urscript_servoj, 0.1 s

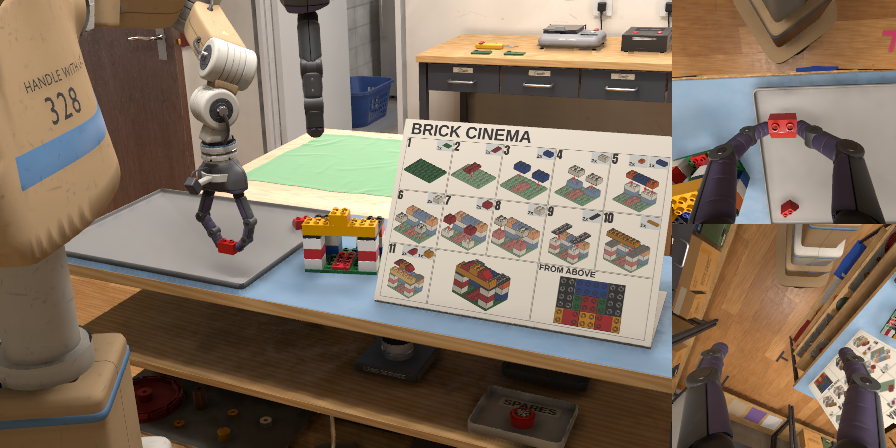R joints 137 14 -110 91 -84 45 71, 375 -163 410, 0 0 -100, 0 100 0, 126, tips 0 -74 146, 0 74 147. L joints 81 61 -115 131 -67 -25 126, 226 341 69, 1 0 -100, -86 51 -1, 25, tips 0 20 145, 0 -21 146. Torso joints 636. Base. Camera 362 -989 594, 3 93 -36, 100 -6 -5
servoj([2.3836, 0.2396, -1.9177, 1.5802, -1.4591, 0.7775, 1.2435]) # right
rq_move(0) # right
set_thumb([0.000, -0.074, 0.146]) # right
set_index([0.000, 0.074, 0.147]) # right
servoj([1.4198, 1.0612, -2.0112, 2.2909, -1.1608, -0.4333, 2.1923]) # left
rq_move(205) # left
set_thumb([0.000, 0.020, 0.145]) # left
set_index([0.000, -0.021, 0.146]) # left
set_torso([0.636])
set_base([0.000, 0.000, 0.0000])

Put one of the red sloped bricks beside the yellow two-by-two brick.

servoj([2.3808, 0.2414, -1.9161, 1.5841, -1.4571, 0.7743, 1.2476]) # right
servoj([1.5192, 1.0002, -1.9957, 2.1945, -1.1971, -0.3013, 1.9636]) # left
rq_move(235) # left
set_thumb([0.000, -0.009, 0.130]) # left
set_index([0.000, 0.023, 0.120]) # left
set_torso([0.637])
